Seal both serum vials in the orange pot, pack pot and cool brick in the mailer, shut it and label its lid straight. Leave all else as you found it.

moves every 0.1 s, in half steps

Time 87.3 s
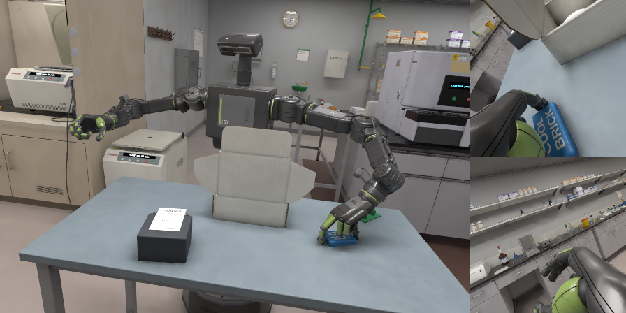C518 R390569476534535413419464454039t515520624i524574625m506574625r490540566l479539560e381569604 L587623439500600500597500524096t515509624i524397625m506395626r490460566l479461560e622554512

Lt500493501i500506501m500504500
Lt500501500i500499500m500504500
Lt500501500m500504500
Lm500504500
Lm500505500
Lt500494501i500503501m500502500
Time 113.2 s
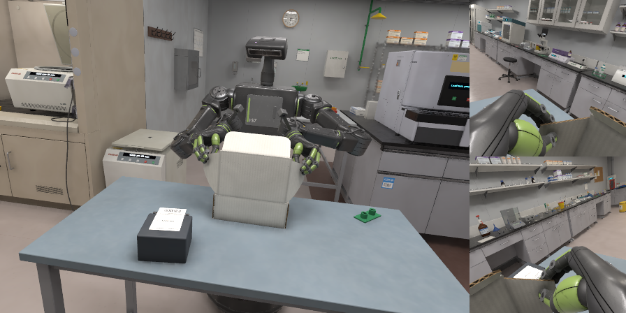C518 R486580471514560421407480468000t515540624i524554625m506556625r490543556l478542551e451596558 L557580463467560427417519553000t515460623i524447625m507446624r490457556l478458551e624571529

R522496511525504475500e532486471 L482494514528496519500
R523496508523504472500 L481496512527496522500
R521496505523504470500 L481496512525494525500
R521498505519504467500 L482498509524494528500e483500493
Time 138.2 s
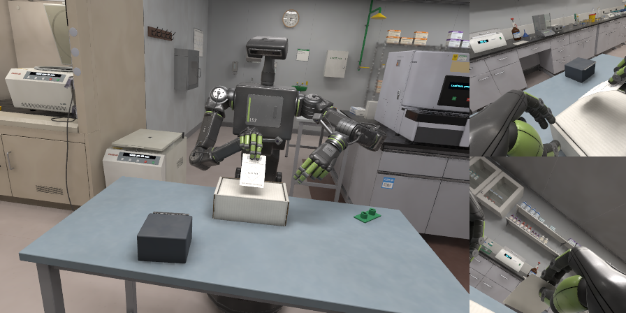C518 R523581479495553415495415447000t515542623i524554625m506555624r490542558l478541552e469613568 L559589469451587510540512591024t515473624i524434625m506433625r490459565l478461559e643568540

R500530496498498496500
R500528500
R498526508
R499524514 L483500502
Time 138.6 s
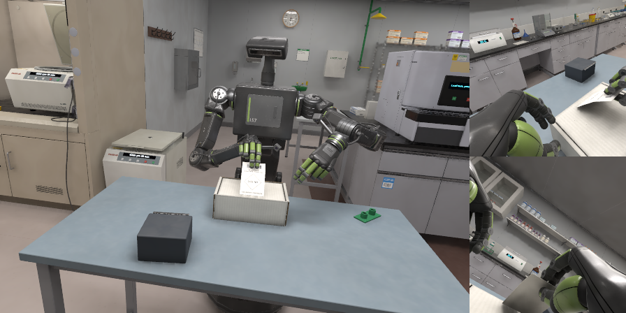C518 R523587478496553415494415448000t515542623i524554625m506555624r490542558l478541552e469615572 L559589469451587510540512591024t515473624i524434625m506433625r490459565l478461559e643568540

R499524519 L458504502
R499522519e492508515 L431508503
R499524519e491508516 L409512503
R499526519e494508519 L399512501500500500500
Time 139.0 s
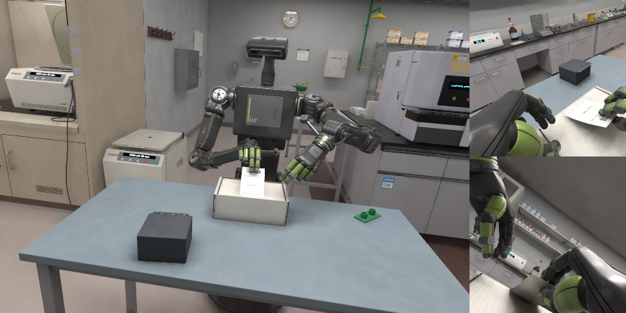C518 R523593482497553415495415448000t515542623i524554625m506555624r490542558l478541552e467617576 L546591469451587510540512591024t515473624i524434625m506433625r490459565l478461559e636570535

R499526519 L396512501
R499526516 L407516504500500500500
R499526512 L421524505
R500518509 L445530507
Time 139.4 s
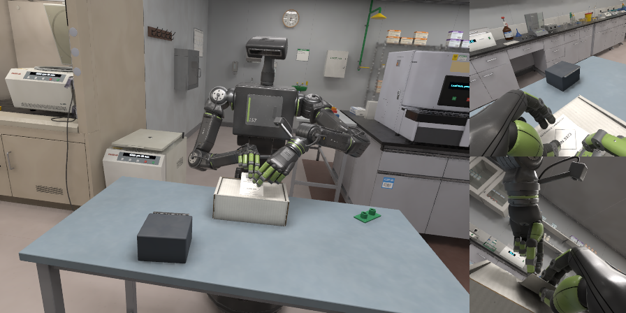C518 R523599485497553415494415448000t515542623i524554625m506555624r490542558l478541552e467619581 L526596470451587511541512591024t515473624i524434625m506433625r490459565l478461559e622573528

R500508504 L470532507
L488528504
L497522504
R499492503t500502500i500499500m500499500 L500518504
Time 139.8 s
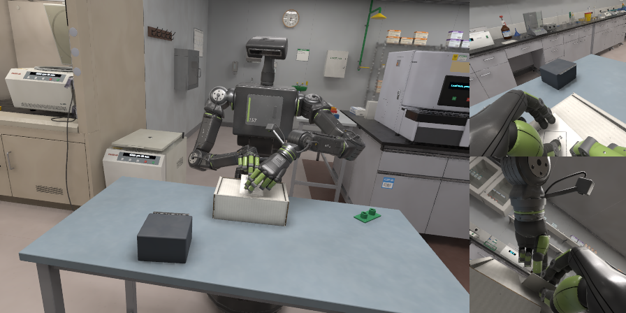C518 R523601486496553415495415447000t514541623i524554625m506555624r490542558l478541552e467620582 L521601470450586510541513591024t516472624i524434625m506433625r490459565l478461559e619576528

R499488503t500501500i500501500m500501500 Lt499500500
R499486503t501499499i500503500m500503500 Lt499496500i500502500m500502500l501500499
R500490504t501498499i500505500m500505500 Lt499492498i499504499m500505499r500500497l501500497
Rt501496499i500506500m500505500r500500502l500500502 Lt499491498
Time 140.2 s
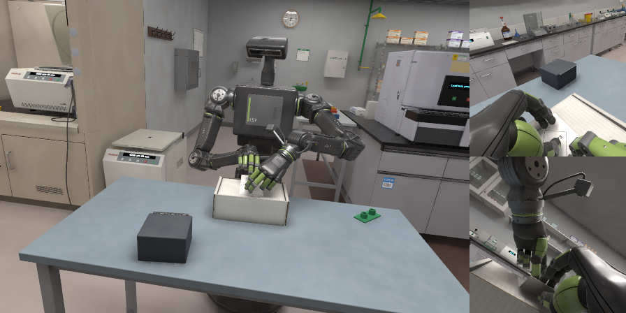C518 R523600486496553415494415447006t515536624i524557625m506558624r490542558l478541552e467619581 L521601470450586510541513590019t517469624i523435625m507434624r490459565l479461558e619576529

R499494507t501495500i500505501m500504501r500500503l500500503 L500514504t499495499r500500497
Rt501495500i500504501m500503501r500500504l500500503 Lt499507502i501497501m499499502r500500502l500500502
Rt500497500r500498505l501497504 Lr500500502l500500502
R500498504t500498499l501498503 Lt499508502m499497503
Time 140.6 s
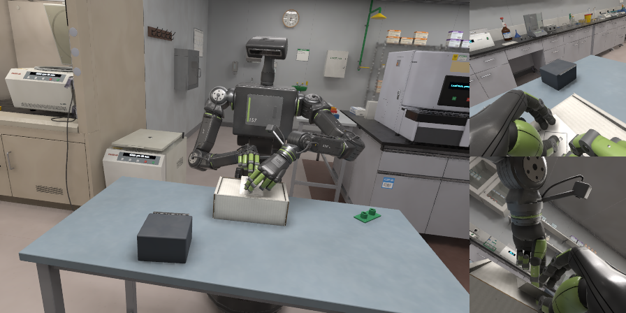C518 R523599486497553415494415447016t515530624i524562625m506562625r490542561l478541555e467620581 L521601470450586509540514590016t516466623i523436625m507436624r490459564l479461558e619576529

Rr500498503l501499503 Lt499508501m499497503r500500502l500500502
R501498506t500499500m500501500r500500502 Lt498508501m499496503
Lt498508501
R500498504l500500501 Lt498507501
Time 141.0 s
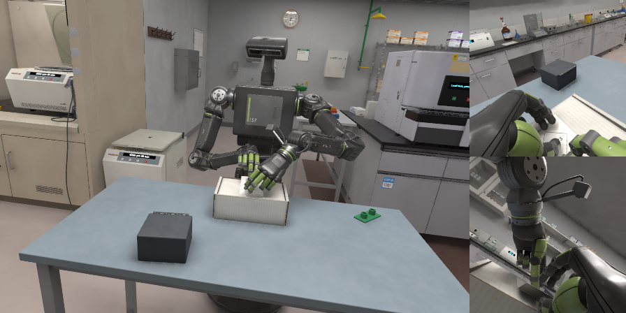C518 R523599486497553415494415448018t515530624i524562626m506563625r490540565l479539559e467620581 L521601470450586509540514590021t516471624i524434625m506436624r490459566l479461560e619576529

Rt500500501 Lm500495503
Lt498507501m500495503
Rt500501500 Lt497506501
R500500504 Lt497506501m500494503
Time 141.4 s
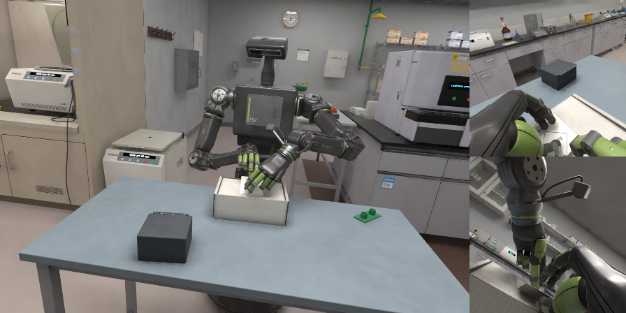C518 R524599487497553415494415448018t515530625i524562626m506563625r490540566l479539560e467620582 L521601470450586509540514590023t516473624i524434625m506435625r490459566l479461560e619576529

R499500512
R499498519
R500498521 Lt496505501m500493503
R500500521
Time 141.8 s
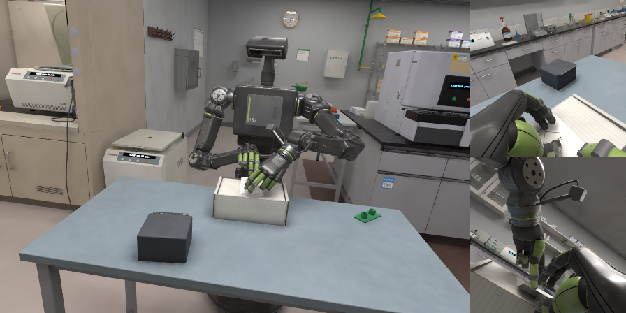C518 R524599490497553415495415448017t515530624i524562626m506563625r490540566l479539560e466621584 L521601470450586509540514590023t516473624i524434625m506435625r490459566l479461560e619576529

R500500521
R500498513 Lm500493503
Lm500492503
R499498503 Lt495506501
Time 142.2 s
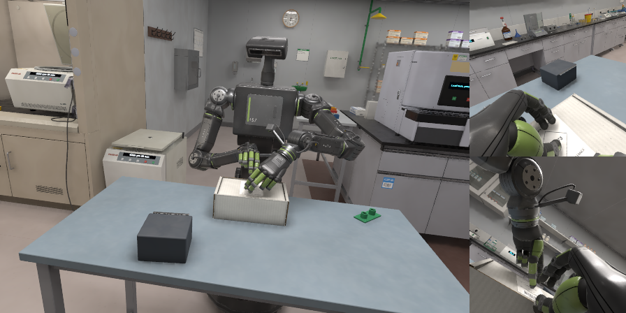C518 R524599493497553415495415448017t515530624i524562626m506563625r490540566l479539560e466621585 L521601470450586509540513591023t516473624i524434625m506435625r490459566l479461560e619576529

hold
Lm500492503
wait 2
R499500498 Lt495506500
Re496498493
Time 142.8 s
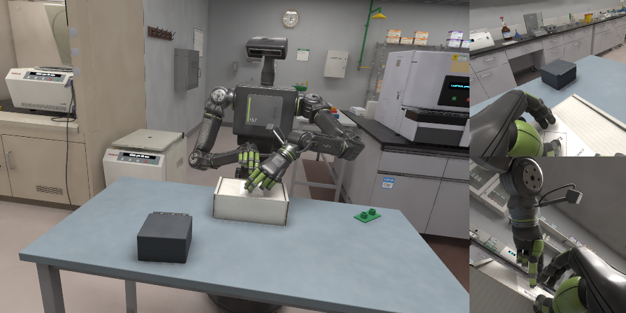C518 R524599493497553415494415447017t515530624i524562626m506563625r490540566l479539560e466621586 L521601470450586510540513591024t516473624i524434625m506433625r490459566l479461560e618576528

Lt494506500m500493502
hold
hold
R477484508t500494500i500507500m500506500 L500500509m500494502e504494500
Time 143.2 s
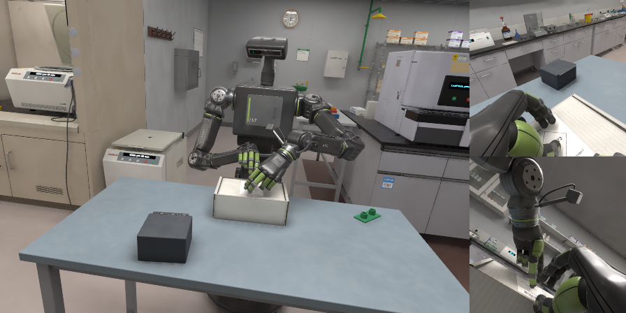C518 R524599493497553415495415447018t515530624i524563626m506563625r490540566l479539560e466621585 L521601471450586510540513591025t515473624i524434625m506432626r490459566l479461560e618576528

R455470513502498499500 L501486520501502497500m500495502e511486499
R437462513510492502500t500483500i500517500m500517500 L502480538m500498501
R428456509517486502500t500483500i500517500m500517500 L503484553t501499500m500505498
R425454504522482504500e398438479 L503498548t504496500m500506498
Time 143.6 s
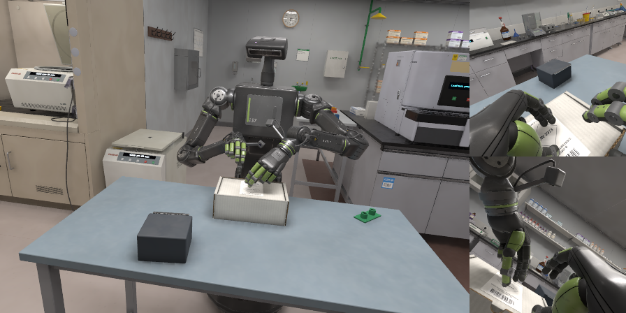C518 R510591495502560420499420440054t515513624i524581626m506582625r490540566l479539560e452616585 L522598479451587510541513590030t511477625i524434625m506430626r490459566l479461560e622575529

R429458499526478507500e389418475 L503514530t504495500
R432462495526476507500e392406485 L500520513t503497500
R431462494526476507500 L500520504
R435462496525480505500 L501512502
